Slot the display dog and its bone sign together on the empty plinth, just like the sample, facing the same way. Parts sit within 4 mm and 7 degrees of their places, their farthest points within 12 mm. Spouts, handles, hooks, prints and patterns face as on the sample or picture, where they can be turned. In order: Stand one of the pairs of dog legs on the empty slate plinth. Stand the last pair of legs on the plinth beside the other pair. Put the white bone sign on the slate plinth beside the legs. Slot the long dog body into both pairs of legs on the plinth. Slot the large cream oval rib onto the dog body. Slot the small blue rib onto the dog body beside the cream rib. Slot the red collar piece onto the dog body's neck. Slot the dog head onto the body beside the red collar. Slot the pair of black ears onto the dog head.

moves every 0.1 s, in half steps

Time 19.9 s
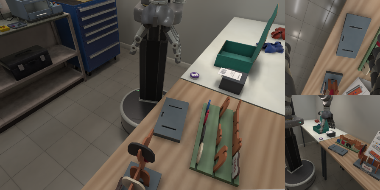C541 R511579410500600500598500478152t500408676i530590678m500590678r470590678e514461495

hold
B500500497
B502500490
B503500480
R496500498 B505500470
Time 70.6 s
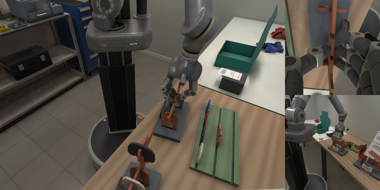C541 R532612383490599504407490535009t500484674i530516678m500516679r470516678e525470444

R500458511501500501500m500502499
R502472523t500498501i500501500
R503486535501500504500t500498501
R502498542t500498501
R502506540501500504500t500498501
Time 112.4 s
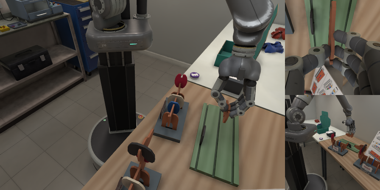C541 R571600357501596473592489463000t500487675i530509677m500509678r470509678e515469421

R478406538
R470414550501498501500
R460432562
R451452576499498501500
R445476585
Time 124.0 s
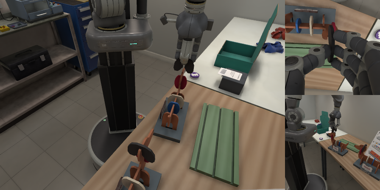C541 R539581401504599513533486594000t500487675i530510677m500509678r470508678e475449438

R499514499504496499500
R499516499
R500518500500498500500
R500520500
R499522501
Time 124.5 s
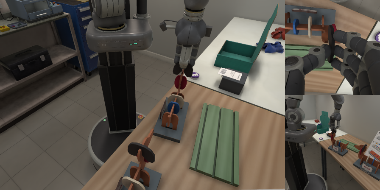C541 R539586401504599514531485594000t500487675i530510677m500509678r470508678e477450434

R500524500
R500524500e514506489
R500524500
R500522503
R500516500
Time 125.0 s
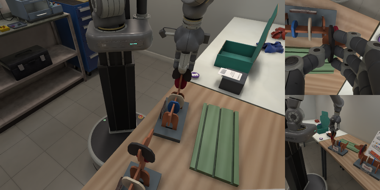C541 R539592401504599515531485594000t500487675i530510677m500509678r470508678e480452430

hold
hold
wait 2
R500500500t500515494i500491497m500490496r500492497
Rt500499500i500499500m500499500r500499500
Rt500498500i500501500m500501500r500501500
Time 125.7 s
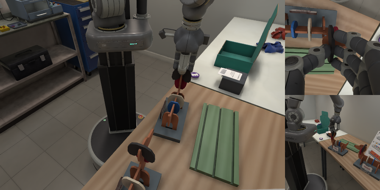C541 R539592401504599514531485594001t500486675i530511678m500510678r470508678e481452430

Rt500498500i500503500m500503500r500503500
Rt500497499i500504499m500504499r500504499
Ri500504500m500504500r500504500
Rt500497500m500503500r500503500
hold
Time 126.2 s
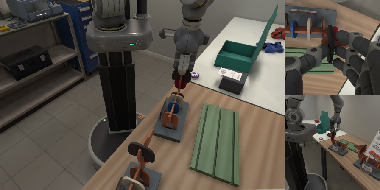C541 R539592401504599514531485594010t500482675i530515677m500514678r470513678e481452430

Rt500499500m500502500r500502500
Rt500500501i500501500m500503500r500504500
R500498500i500502500
hold
R499492499497500500500t500499500
R499484496491500503500
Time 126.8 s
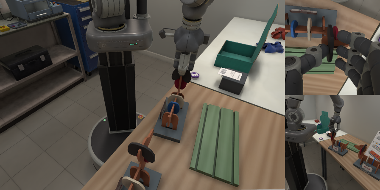C541 R539592400504599514531486594013t500481676i530517678m500517678r470517678e480451431

R499478496489500505500
R497476497489500505500
R497482497491500503500t500504500i500496500m500495500r500495500
R499494499496500501500
R499504499t500504500m500495500r500495500
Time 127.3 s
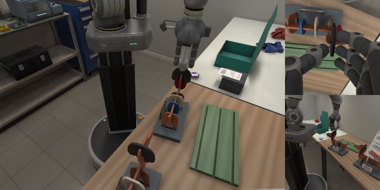C541 R538587399501600505531495595009t500482676i530515678m500515678r470514678e478450436

R501514499t500504500i500496500m500495500r500495500
R501518499t500504500i500496500m500495500r500495500
R499520499t500504500m500499500r500495500
R499520499t500500501i500496501m500501500
R500520500i500501500m500498499r500499500
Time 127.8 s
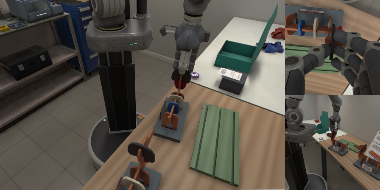C541 R538591399501600505531495595004t500485676i530511678m500512679r470509679e480451433

R500516500t500512494i500495497m500492497r500494497
Rt500524487i500488494m500486494r500488494
R497506500t500532481i500483492m500483493r500483492
Rt500531482
Rt500530483
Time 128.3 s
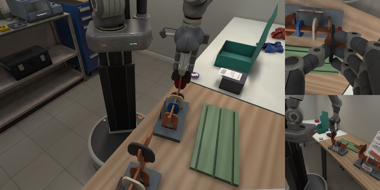C541 R538593399501600505531494595000t500487675i530511677m500510677r470508678e481451432

R499502499t500516493i500492497m500492498r500492497
R499500499t500499500i500500501m500499500r500499500
Rt500498500i500502500m500502500r500501500
R500500500t500497500i500503500m500503500r500503500
Rt500497500i500504500m500504500r500504500
Ri500504500m500504500r500504500
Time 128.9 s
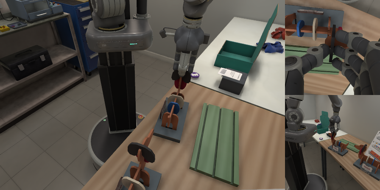C541 R538593399501600505531495595006t500483676i530514678m500512677r470511678e481451432

R500498500i500502500m500504500
R500496500t500499499m500504500
R500492500500502500500i500501500r500504500
R499484499t500499500m500501501r500504500
R499478499500504500500m500501501
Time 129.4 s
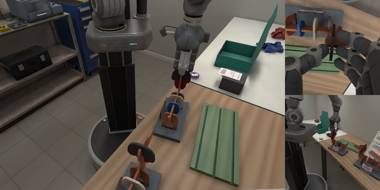C541 R538591399501600505532495595012t500481675i530516678m500516677r470515678e480451434

R499478499500504500500i500501500
R499484501500504500500
hold
hold
Rt500504500i500496500m500496500r500495500
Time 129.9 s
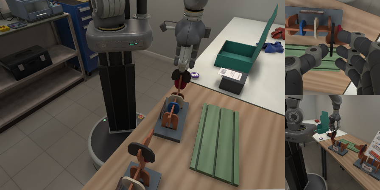C541 R538587399501600505534495594013t500480676i530517678m500517678r470517678e478450436

Rt500505500i500495500
Rt500505500m500495500r500495500
Rt500505500i500495500m500495500r500494500
Rt500505500i500495500m500495500r500495500
Rt500505500i500495500m500495500r500495500
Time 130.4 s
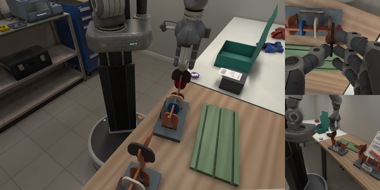C541 R538587399501600505534495594001t500487676i530511678m500511678r470510678e478450436

Rt500501500i500499500m500499500r500499500
Rt500508497i500496498m500496498r500495498
Rt500518491i500490496m500490496r500490496
Rt500528484i500485493m500484493r500484493
Rt500522488i500490496m500486494r500489495
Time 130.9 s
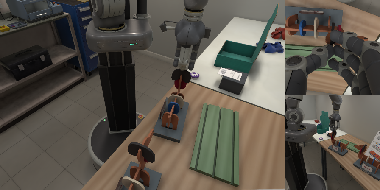C541 R538587399501600505534495594000t500493674i530501675m500511678r470500675e478450436

R499500499t500514492i500497499m500488495r500497499
R499506499t500507496i500504502m500490496r500505502
R500514497t500501499i500507504m500493498r500508504
R500518497t500495501i500509504m500496499r500509504
R500522500m500497499
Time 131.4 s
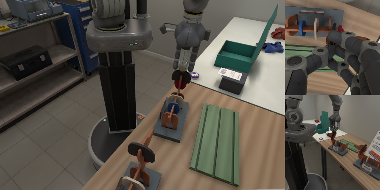C541 R538590399501600505534495594000t500493674i530502676m500512679r470501676e479450434

R499522501t500501498i500502500m500494498r500501500
R499520501t500510494i500496498m500491496r500495498
R500516500t500508497i500498500m500493498r500498500
Rt500503500i500501501m500494499r500501501
Rt500500501i500504502m500494499r500503502
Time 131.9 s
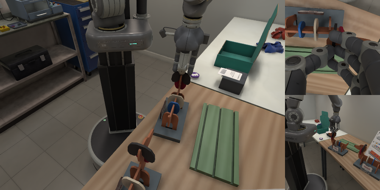C541 R538592399502600505534495594000t500493673i530502676m500512679r470501676e481451432

Rt500500501m500493498
R499506501i500503501m500494498
R500492503i500501500m500498499r500501500
R503478509t500500499m500501500
R512480530t500498500i500502500m500503500r500503500
R520492553t500490501i500511501m500507500r500513501
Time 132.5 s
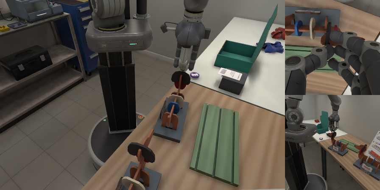C541 R540589404501600505534495594000t500491674i530505676m500514679r470503676e479450436

R524500563i500512501m500505499r500514501
R524500563i500511501m500503499r500512501
R522502562t500495501i500506501
R521506557r500503501
R516520543t500498501
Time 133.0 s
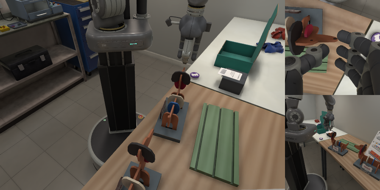C541 R546590420501600505534495594013t500482675i530517678m500517678r470517678e480450440

R509532524
R504532510
R501526504
R500518503
R500512503
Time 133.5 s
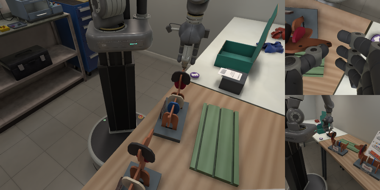C541 R547598423501600505534495594013t500481676i530517678m500517678r470517678e486452436

R500510503
R503510503
R501506501
hold
Rt500499500
hold
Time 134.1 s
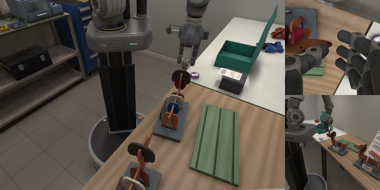C541 R547599423501600505534495594013t500481676i530517678m500517678r470517678e487452435

R500498500
R500484500
R500466500t500495500i500505500m500504500r500505500
R500444500t500487500i500513500m500513500r500513500
R499426501t500480500i500521500m500521500r500521500
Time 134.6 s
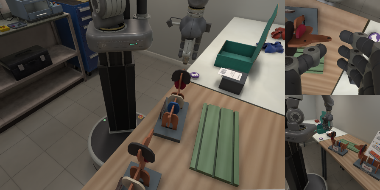C541 R547590423502600505534495594027t500474676i530524678m500524678r470524678e482450439

R497414497t500474500i500525500m500524500r500524500
R496408487t500476500i500523500m500523500r500523500
R488416467499500501500
R480430447497500503500
R475446433496500504500
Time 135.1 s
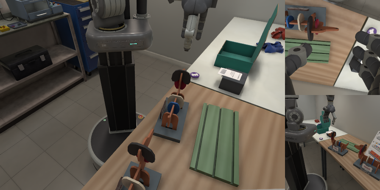C541 R544567415501600503534497594078t500448676i530549678m500550678r470550678e469447452

R475460430494500503500
R478474444
R486482464497500503500
R494490481
hold
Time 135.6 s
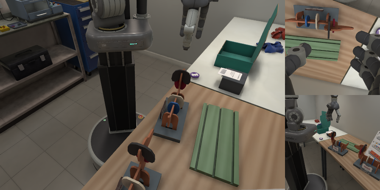C541 R540562404500600500534500594080t500447676i530550678m500550678r470550678e468447453

hold
hold
hold
hold
hold
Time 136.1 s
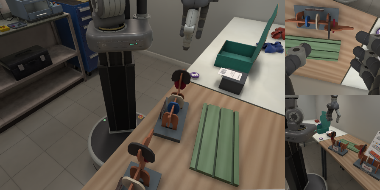C541 R540562404500600500534500594080t500447676i530550678m500550678r470550678e468447453

hold
hold
hold
hold
hold
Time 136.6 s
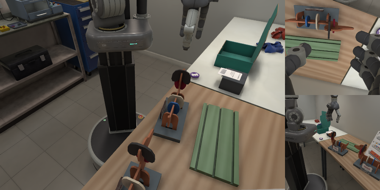C541 R540562404500600500534500594080t500447676i530550678m500550678r470550678e468447453

done
